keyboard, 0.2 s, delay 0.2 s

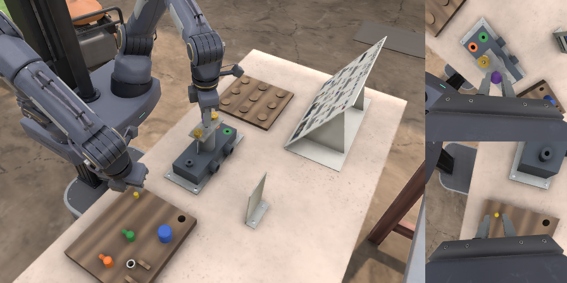R -204 723 505, 6 97 25, 98 0 -22, 27. L -12 643 681, 0 100 0, 22 0 -98, 22. Base. Camera 806, 1 73 68, 100 -1 0

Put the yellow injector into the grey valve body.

L> d1 r6 z15
